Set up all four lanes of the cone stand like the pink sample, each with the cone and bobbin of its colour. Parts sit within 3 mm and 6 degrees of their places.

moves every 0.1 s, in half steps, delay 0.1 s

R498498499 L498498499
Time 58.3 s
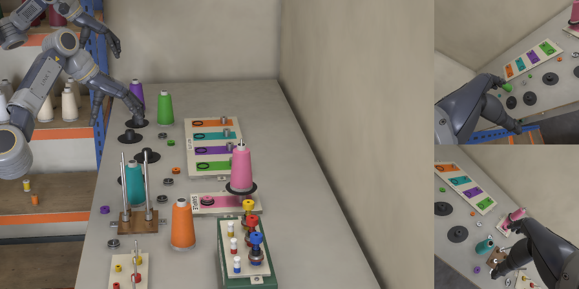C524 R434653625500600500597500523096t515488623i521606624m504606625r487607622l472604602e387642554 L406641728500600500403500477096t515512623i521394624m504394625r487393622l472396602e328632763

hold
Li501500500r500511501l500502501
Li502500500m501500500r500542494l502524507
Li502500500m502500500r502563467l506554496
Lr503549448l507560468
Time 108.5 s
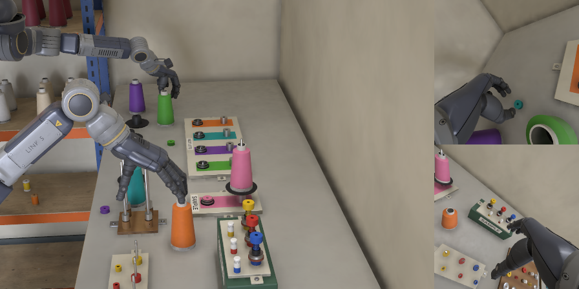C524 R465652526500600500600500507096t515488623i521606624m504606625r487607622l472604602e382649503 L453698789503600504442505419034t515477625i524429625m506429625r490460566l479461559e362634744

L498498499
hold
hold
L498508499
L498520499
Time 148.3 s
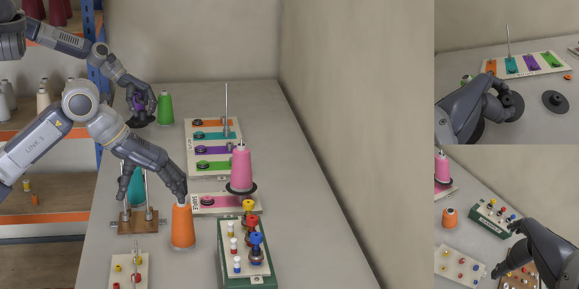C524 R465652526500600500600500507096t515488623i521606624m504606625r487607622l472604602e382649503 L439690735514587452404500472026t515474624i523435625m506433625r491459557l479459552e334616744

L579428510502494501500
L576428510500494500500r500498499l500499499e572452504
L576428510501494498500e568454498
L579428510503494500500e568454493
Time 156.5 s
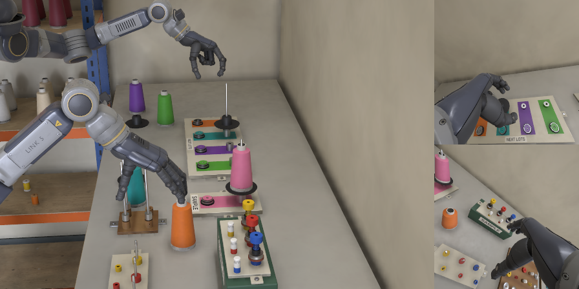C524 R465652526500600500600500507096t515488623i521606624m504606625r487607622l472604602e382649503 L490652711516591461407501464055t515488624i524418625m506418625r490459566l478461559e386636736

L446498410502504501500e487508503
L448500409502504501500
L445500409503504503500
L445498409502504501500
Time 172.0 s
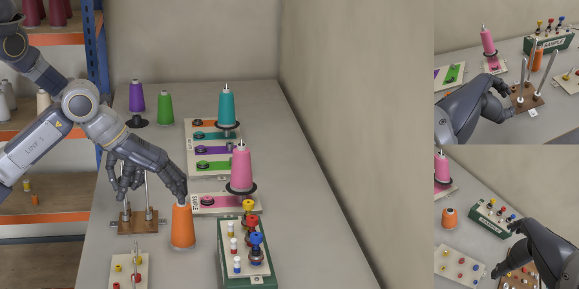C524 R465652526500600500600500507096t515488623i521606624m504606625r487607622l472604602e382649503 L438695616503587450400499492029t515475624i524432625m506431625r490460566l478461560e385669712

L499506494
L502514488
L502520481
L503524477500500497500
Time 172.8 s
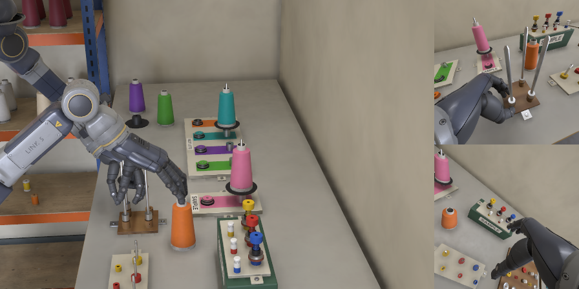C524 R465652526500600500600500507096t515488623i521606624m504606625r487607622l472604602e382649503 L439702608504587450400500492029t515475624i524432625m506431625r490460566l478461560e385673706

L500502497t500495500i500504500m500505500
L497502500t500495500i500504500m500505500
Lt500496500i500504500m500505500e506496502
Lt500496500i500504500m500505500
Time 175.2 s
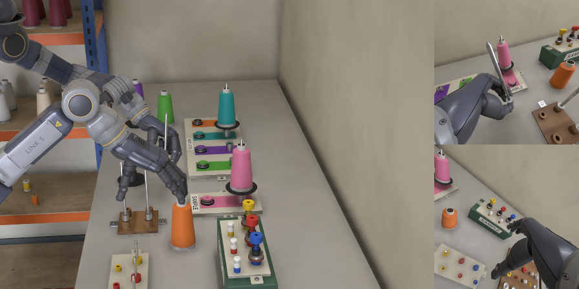C524 R465652526500600500600500507096t515488623i521606624m504606625r487607622l472604602e382649503 L465687633504588452400500492010t515465624i524440625m505442625r490458556l478459551e391659719

L572496579503500500500
L572498576
L572500576503500500500
L572504576e520470504
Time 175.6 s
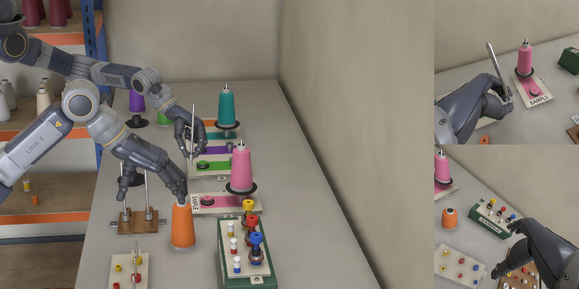C524 R465652526500600500600500507096t515488623i521606624m504606625r487607622l472604602e382649503 L481687650504588453400500492010t515465624i524440625m505442625r490457556l478459551e393652723

L572508576e524474499
L572514576503498500500e526482490
L569518574e531488481
L562516566503500497500e532492477
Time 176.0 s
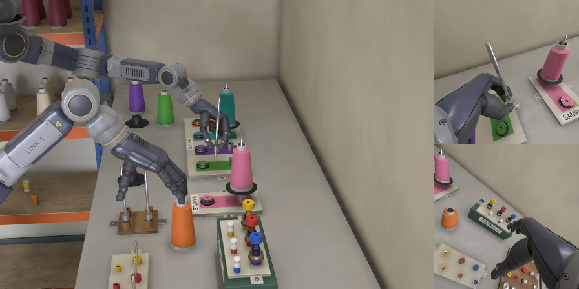C524 R465652526500600500600500507096t515488623i521606624m504606625r487607622l472604602e382649503 L498690667503589455400500492010t515465624i524440625m505442625r490457556l478459551e398646723

L554514557
L534508538503500500500
L513504518
hold
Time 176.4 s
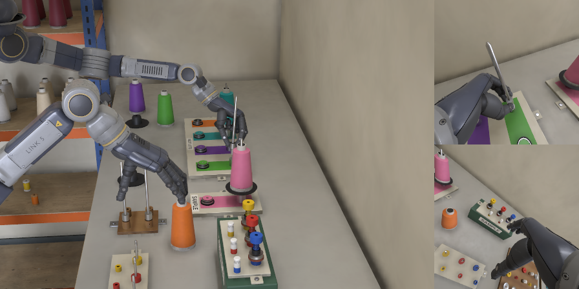C524 R465652526500600500600500507096t515488623i521606624m504606625r487607622l472604602e382649503 L509693678503590456400500492010t515465624i524440625m505442625r490457556l478459551e404645718

hold
L497498500
hold
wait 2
Li497512496l500499500
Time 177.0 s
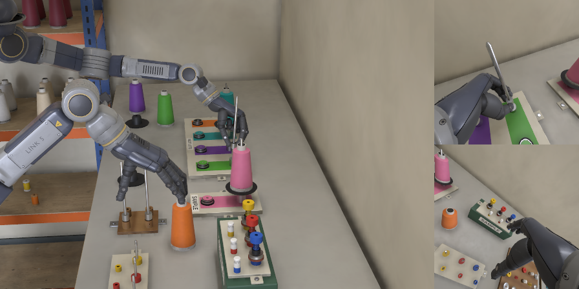C524 R465652526500600500600500507096t515488623i521606624m504606625r487607622l472604602e382649503 L509693678504590456400500492010t515465624i524440625m505442625r490457556l478459551e404645718

hold
L496498499
hold
hold
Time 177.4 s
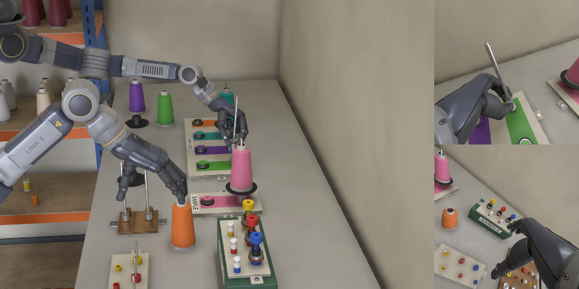C524 R465652526500600500600500507096t515488623i521606624m504606625r487607622l472604602e382649503 L508693677504590456400500492010t515465624i523439626m505442625r490457556l478458551e404645718

hold
L497500500501500498500
L497504500503500497500
L496508499504500495500
L496510499
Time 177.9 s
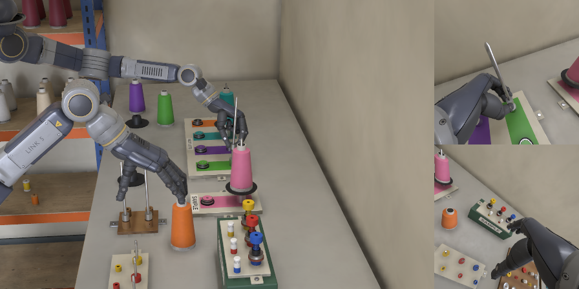C524 R465652526500600500600500507096t515488623i521606624m504606625r487607622l472604602e382649503 L508694677505590458400502492010t515465624i523439626m505442625r490457556l478458551e404645718

L497510500503500497500
L498508499
L498508499
L497510500
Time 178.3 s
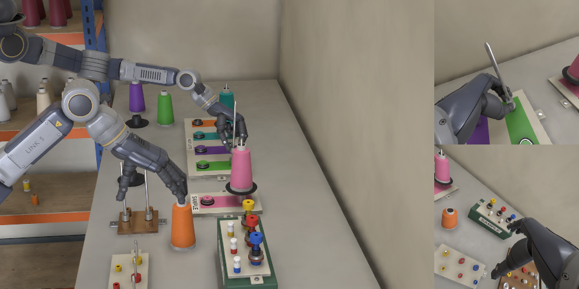C524 R465652526500600500600500507096t515488623i521606624m504606625r487607622l472604602e382649503 L508696677507591459400504492010t515465624i523439626m505442625r490457556l478458551e403647718

L496512499
L496510499
L496508499
L496508499
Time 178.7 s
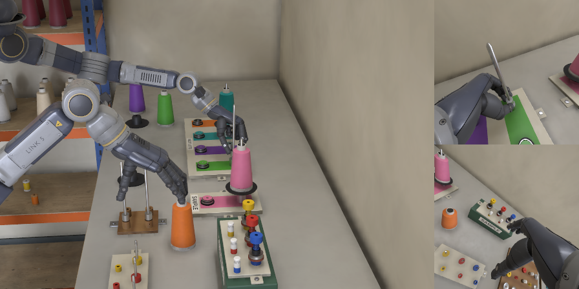C524 R465652526500600500600500507096t515488623i521606624m504606625r487607622l472604602e382649503 L508699677507591459400504492010t515466624i523439626m505442625r490457556l478458551e403648717

L497508500
L497508500
hold
hold
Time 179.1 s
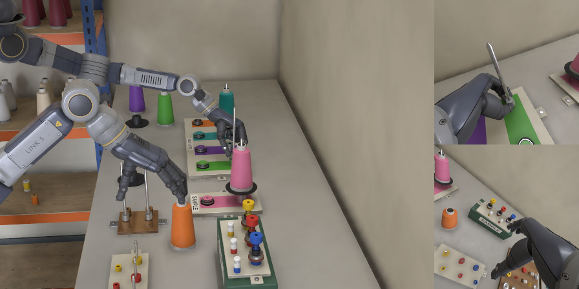C524 R465652526500600500600500507096t515488623i521606624m504606625r487607622l472604602e382649503 L508701677507591459400504492010t515466624i523439626m505442625r490457556l478458551e403649716

Lm501508497
hold
hold
L496500499t501491498i499506498m500504498
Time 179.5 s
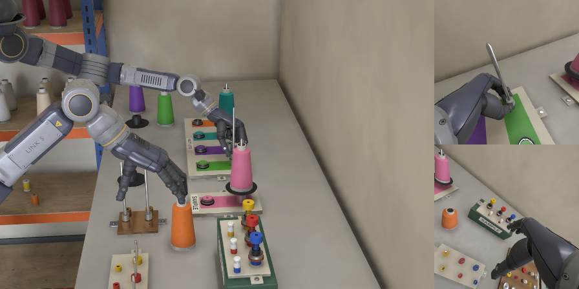C524 R465652526500600500600500507096t515488623i521606624m504606625r487607622l472604602e382649503 L508701677507591459400504492010t515466624i523439626m506441626r490457556l478458551e403649716

L496502499t501500500i499500500m499500500
Lt500501500i500498500m499499500
Lt500502500i500497500m499497500
Lt500503500i500497500m500496500
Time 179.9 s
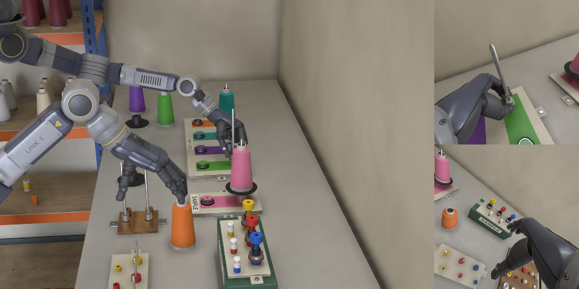C524 R465652526500600500600500507096t515488623i521606624m504606625r487607622l472604602e382649503 L508701677507591459400504492014t514468624i523437626m506440625r490457556l478458551e403649716

L499498502t500499500i500501500m500501500
L498488512t501505500i500496500m500494500r500501502l500501501
L495476522r500503504l501502505
L485470531r500501505l500501503e488484524
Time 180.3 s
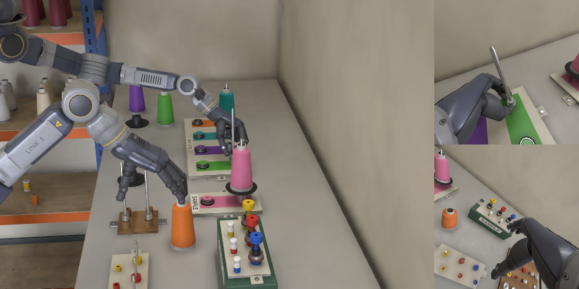C524 R465652526500600500600500507096t515488623i521606624m504606625r487607622l472604602e382649503 L508700679506591459400503492021t515471624i523434626m506436625r490458557l478459552e403649717

L470468535t500503500i501498500m501497500r500501503l501501505
L445470530t500502500r500500502l501501504
L424476518499500502500r500500502
L417484495496500502500r500500502l500501502
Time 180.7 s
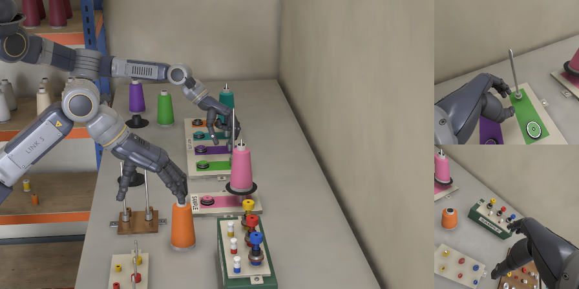C524 R465652526500600500600500507096t515488623i521606624m504606625r487607622l472604602e382649503 L499694685507591459400504492028t515474624i524431626m506432625r490459562l479461558e396647724

L421490467r500500502e446516523
L430496441497500500500r500500502l500500501e462514513
L438498424496500502500r500500502e476516501
L443500415r500500502e486522491
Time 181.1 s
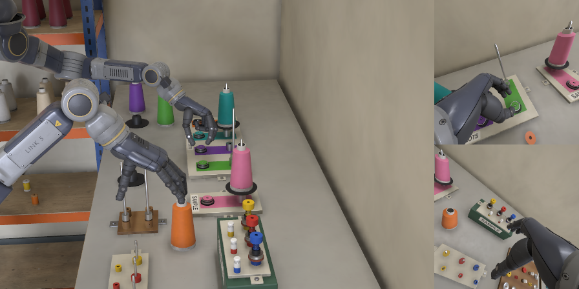C524 R465652526500600500600500507096t515488623i521606624m504606625r487607622l472604602e382649503 L483692676507590457400503491029t515475624i524431626m507431625r490459564l478461559e383651730

L443500415e490526487
L440500415497502500500r500501501e493530484
L440498415496502502500e496530479
L441498417496500502500e499532473
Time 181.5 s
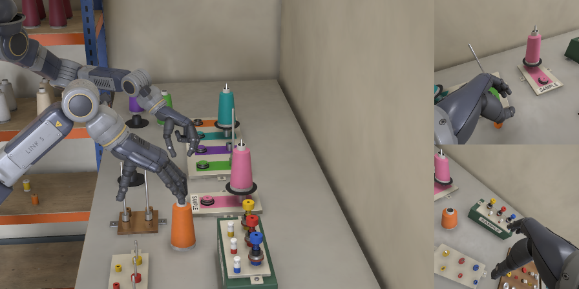C524 R465652526500600500600500507096t515488623i521606624m504606625r487607622l472604602e382649503 L470692657506589455400502492029t515475624i524431626m507431625r490460566l478461559e380657728

L443500415e502534468
L443502415497500500500e506534464
L445500415496502502500
L458502412
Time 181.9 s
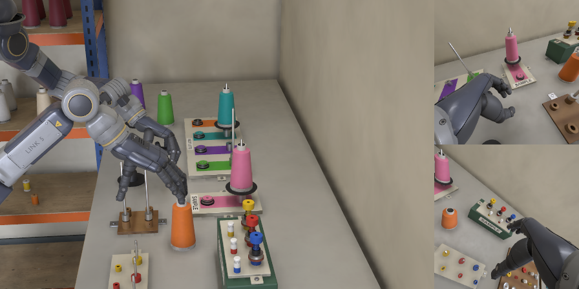C524 R465652526500600500600500507096t515488623i521606624m504606625r487607622l472604602e382649503 L458692638506588453400502491029t515475624i524431626m507431625r490460566l478461559e379665721

L472506408497500500500
L486508403497500500500e546518440
L495510404497500500500e555508439
L501510413497500500500e549504439
